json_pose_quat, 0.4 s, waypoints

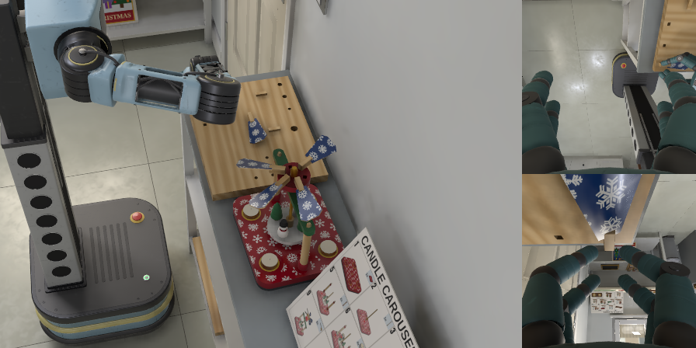R 345 67 70, -2 64 -77, -100 -2 0, 21, tips 19 -19 131, 19 19 131, -19 18 131, -19 -18 131. L 402 255 319, 0 0 -100, 0 -100 0, 112, tips 19 66 131, 19 -66 131, -19 -66 131, -19 66 131. Base. Camera 125 -1450 1475, 17 63 -76, 97 -22 4
{"right": {"position": [0.345, 0.067, 0.070], "rotation": [0.238, -0.672, 0.657, 0.246], "gripper": 0.021, "thumb": [0.019, -0.019, 0.131], "index": [0.019, 0.019, 0.131], "middle": [-0.019, 0.018, 0.131], "ring": [-0.019, -0.018, 0.131]}, "left": {"position": [0.402, 0.255, 0.319], "rotation": [0.000, 1.000, 0.001, -0.001], "gripper": 0.112, "thumb": [0.019, 0.066, 0.131], "index": [0.019, -0.066, 0.131], "middle": [-0.019, -0.066, 0.131], "ring": [-0.019, 0.066, 0.131]}, "base": [0.000, 0.000, 0.000]}

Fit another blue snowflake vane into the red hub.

{"right": {"position": [0.345, 0.068, 0.056], "rotation": [0.239, -0.667, 0.662, 0.244], "index": [0.019, 0.018, 0.131], "middle": [-0.019, 0.017, 0.131], "ring": [-0.019, -0.018, 0.132]}, "left": {"rotation": [0.000, 1.000, 0.001, 0.000]}}
